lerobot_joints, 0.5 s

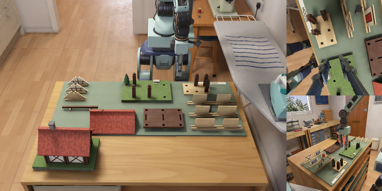R joints 0 11 9 127 -2 41 -80, 391 57 159, 1 1 -100, 100 1 1, 32. Torso joints 436. Base. Camera 1638 -92 1069, -75 -2 -66, -2 100 0
{"j1.pos": -0.1, "j2.pos": 11.3, "j3.pos": 9.2, "j4.pos": 127.1, "j5.pos": -2.1, "j6.pos": 41.0, "j7.pos": -80.0, "grip.pos": 23, "t1.pos": 436.0, "forward.pos": 0.0, "left.pos": 0.0, "turn_left.pos": 0.0}

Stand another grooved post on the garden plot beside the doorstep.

{"j1.pos": -12.1, "j2.pos": 12.6, "j3.pos": 14.3, "j4.pos": 130.2, "j5.pos": -4.2, "j6.pos": 36.8, "j7.pos": -61.2, "grip.pos": 23, "t1.pos": 436.0, "forward.pos": 0.0, "left.pos": -0.2, "turn_left.pos": 0.0}
